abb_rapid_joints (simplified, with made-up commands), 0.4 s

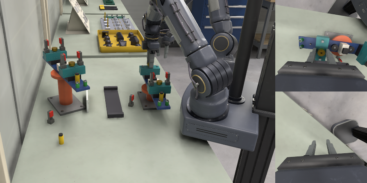R joints 11 20 -12 110 -21 44 -82, 393 -360 972, 0 0 -100, -96 27 0, 36. L joints -37 52 15 87 -29 61 99, 386 -125 1004, 0 1 -100, -54 84 1, 33. Torso joints 577. Base. Camera -13 1175 1536, 30 -84 -45, -93 -35 4
T_ROB_R: MoveAbsJ [10.5,20.1,-12.2,110.2,-20.9,44.3,-81.8], v10, fine, tool0;
T_ROB_R: g_MoveTo 35.9;
T_ROB_L: MoveAbsJ [-36.7,51.8,14.7,87.3,-29.0,61.2,98.8], v10, fine, tool0;
T_ROB_L: g_MoveTo 33.2;
Set_torso [577.2];
Set_base [0.0,0.0,0.0];

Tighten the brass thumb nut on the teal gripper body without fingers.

T_ROB_R: MoveAbsJ [10.5,20.2,-12.2,110.2,-20.9,44.2,-81.8], v10, fine, tool0;
T_ROB_L: MoveAbsJ [-42.8,50.8,5.4,87.4,-21.2,58.8,135.2], v100, fine, tool0;
T_ROB_L: g_MoveTo 0.2;
Set_base [0.0,0.1,0.0];
